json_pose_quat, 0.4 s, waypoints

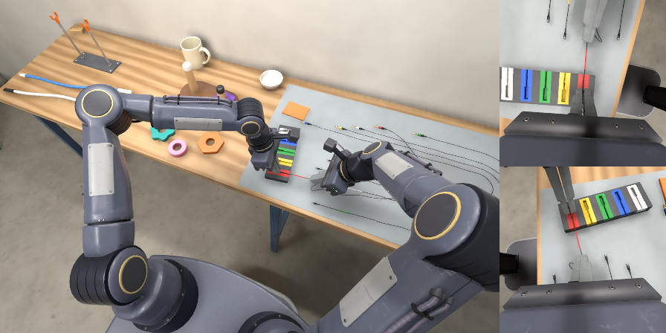R 501 -101 26, 3 56 -83, 100 -5 0, 0. L 487 14 37, 4 -30 -95, -99 -14 0, 2. Camera 109 -124 744, 43 26 -86, 41 -91 -7
{"right": {"position": [0.501, -0.101, 0.026], "rotation": [0.202, -0.694, -0.657, -0.213], "gripper": 0.000}, "left": {"position": [0.487, 0.014, 0.037], "rotation": [0.098, 0.746, -0.648, 0.115], "gripper": 0.002}}

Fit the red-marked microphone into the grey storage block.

{"right": {"position": [0.501, -0.103, 0.024], "rotation": [0.201, -0.696, -0.656, -0.213]}, "left": {"position": [0.488, 0.012, 0.035], "rotation": [0.098, 0.746, -0.648, 0.116], "gripper": 0.004}}
